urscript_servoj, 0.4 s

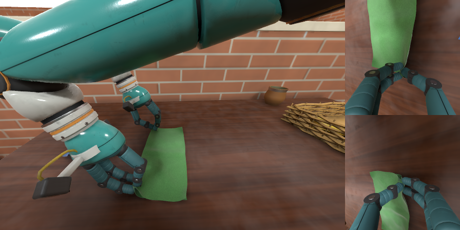R joints 95 -1 -91 71 87 -96 4, 342 80 24, -1 -41 -91, 4 91 -41, 0, tips 0 -6 143, 12 7 146, -12 7 145. L joints 77 40 -74 71 100 -62 -53, 542 69 27, -1 -41 -91, 4 91 -41, 0, tips 0 6 143, 12 -7 145, -12 -6 145. Torso joints 479. Base. Head 0 29. Camera 199 0 260, 88 0 -48, 0 -100 0
servoj([1.6506, -0.0090, -1.5810, 1.2437, 1.5129, -1.6822, 0.0675]) # right
rq_move(255) # right
set_thumb([0.000, -0.006, 0.143]) # right
set_index([0.012, 0.007, 0.146]) # right
set_middle([-0.012, 0.007, 0.145]) # right
servoj([1.3432, 0.7042, -1.2859, 1.2361, 1.7398, -1.0801, -0.9266]) # left
rq_move(255) # left
set_thumb([0.000, 0.006, 0.143]) # left
set_index([0.012, -0.007, 0.145]) # left
set_middle([-0.012, -0.006, 0.145]) # left
set_torso([0.479])
set_base([0.000, 0.000, 0.0000])
set_head([-0.0004, 0.5008])

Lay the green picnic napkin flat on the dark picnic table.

servoj([1.6494, 0.0203, -1.5801, 1.2857, 1.5140, -1.6345, 0.0786]) # right
rq_move(241) # right
set_thumb([0.000, -0.014, 0.146]) # right
set_index([0.012, 0.014, 0.147]) # right
set_middle([-0.012, 0.013, 0.147]) # right
servoj([1.3590, 0.6943, -1.3067, 1.2309, 1.7191, -1.0971, -0.9020]) # left
rq_move(240) # left
set_thumb([0.000, 0.014, 0.145]) # left
set_index([0.012, -0.013, 0.146]) # left
set_middle([-0.012, -0.013, 0.146]) # left
